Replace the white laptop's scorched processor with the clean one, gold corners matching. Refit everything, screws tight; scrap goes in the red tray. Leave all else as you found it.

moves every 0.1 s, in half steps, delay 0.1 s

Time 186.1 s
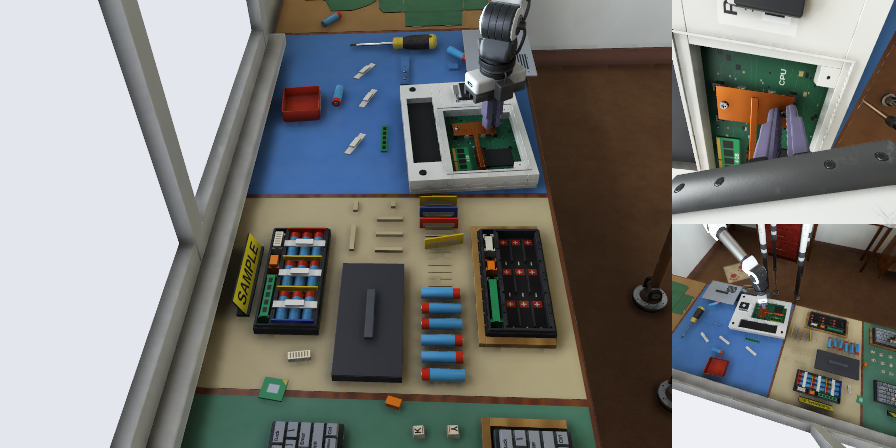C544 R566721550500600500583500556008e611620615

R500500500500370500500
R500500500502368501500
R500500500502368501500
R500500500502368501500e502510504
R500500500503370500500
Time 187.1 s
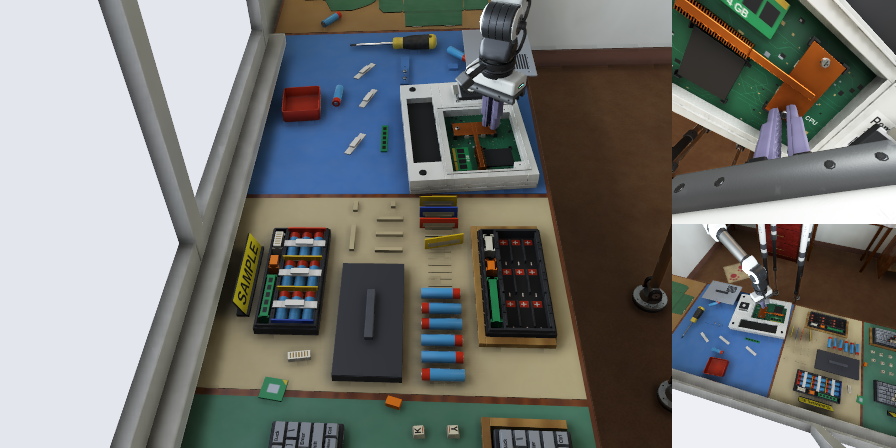C544 R566721550500600500425500566008e611621616

hold
R500500500500500500510
R500500500500500500505
hold
hold
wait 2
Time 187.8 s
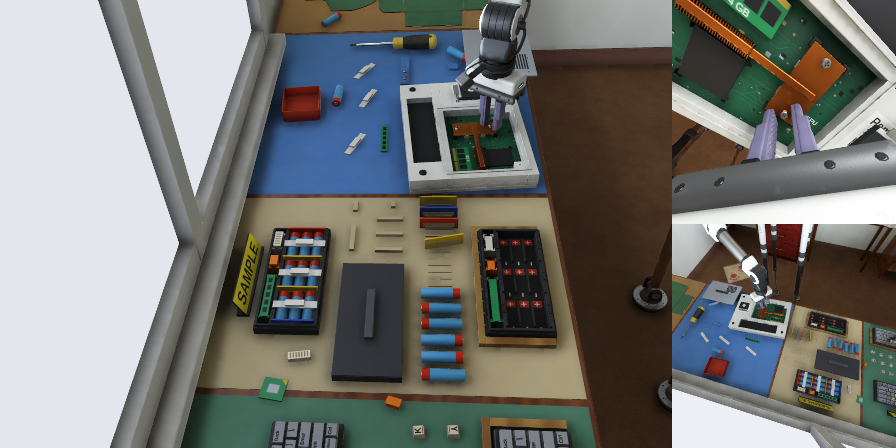C544 R566721550500600500425500566013e611621616

hold
hold
R500500500500528500500
R500500500500574500500
R500500500500614500500
R500500500500628500500
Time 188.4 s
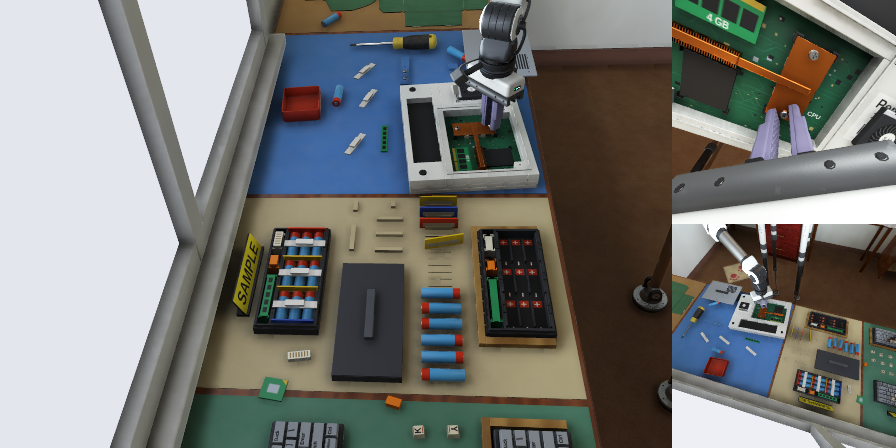C544 R566721550500600500459500591013e611621616

R500500500498632499500
R500500500498632499500
R500500500499632502500
R500500500500630500500
R500500500500630500500
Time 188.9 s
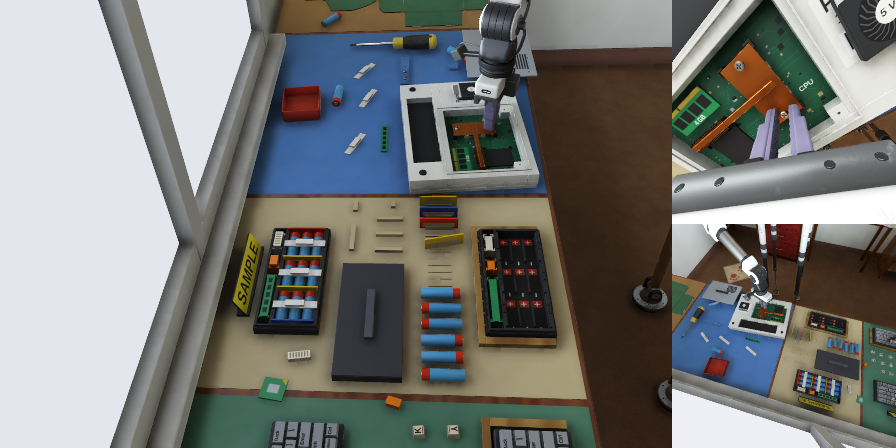C544 R566720550500600500564500576013e611621616

R500500500498632499500
R500500500499632502500
R500500500499632502500
R500500500500630500500
R500500500498632499500
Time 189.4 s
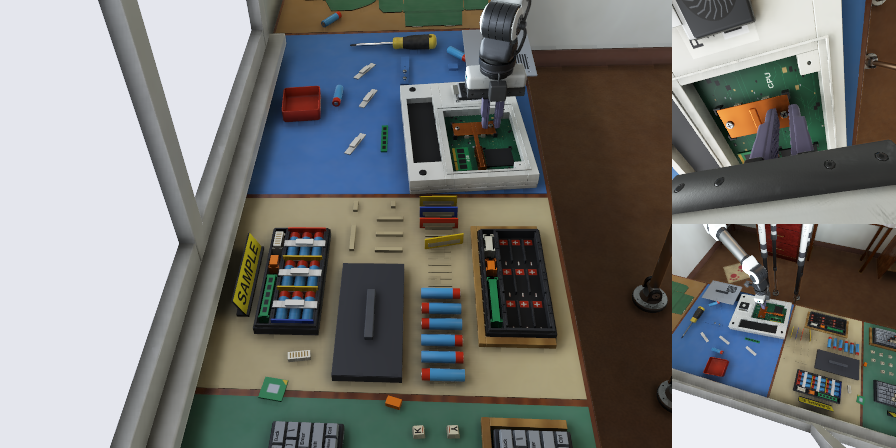C544 R566720550500600500597500475013e611620615

R500500500498632499500e498490496
R500500500500632500500
R500500500500630500500
R500500500500630500500
R500500500499632502500
